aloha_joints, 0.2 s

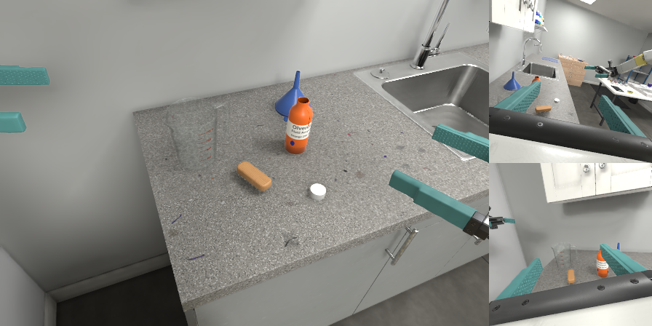R joints 47 23 8 104 71 90 41, 571 -263 1189, 45 89 -7, 89 -44 11, 110. L joints 64 3 9 122 66 100 48, 428 262 1243, 52 -85 -9, -85 -52 4, 110. Camera 180 -138 1485, 68 24 -70, 35 -94 2
[1.114, 0.047, 0.163, 2.133, 1.151, 1.745, 0.833, 1.00, 0.817, 0.404, 0.140, 1.820, 1.231, 1.575, 0.713, 1.00]

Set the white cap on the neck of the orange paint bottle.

[1.070, 0.032, 0.193, 2.125, 1.119, 1.650, 0.882, 1.00, 0.791, 0.428, 0.143, 1.787, 1.215, 1.552, 0.737, 1.00]
